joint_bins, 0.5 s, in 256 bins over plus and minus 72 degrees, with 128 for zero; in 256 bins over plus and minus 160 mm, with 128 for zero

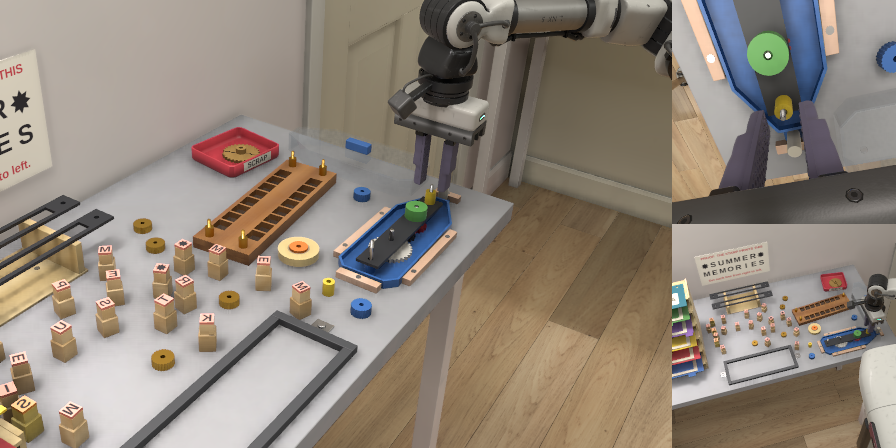R joints 58 102 -76 126 -72 94 -31, 609 44 61, 0 0 -100, 98 19 0, 25. Torso joints 486. Camera 60 888 602, 55 -65 -53, -74 -67 5

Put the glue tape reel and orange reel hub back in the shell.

99 135 124 111 131 127 140 82 128
